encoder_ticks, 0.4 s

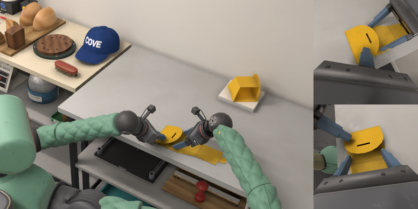R joints -31 93 32 117 -54 60 -54, 625 -445 17, 20 65 -73, 96 -29 0, 87. L joints 61 -3 -65 112 -150 88 42, 603 -368 29, 51 -57 -64, -75 -66 0, 0. Torso joints 454. Camera -713 -556 1256, 77 13 -63, 22 -97 7
1692,3106,2415,3380,1430,2736,1434,87,2743,2012,1307,3324,345,3053,2531,0,454

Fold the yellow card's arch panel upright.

1689,3107,2412,3381,1427,2732,1435,87,2737,2014,1302,3327,341,3050,2533,0,454
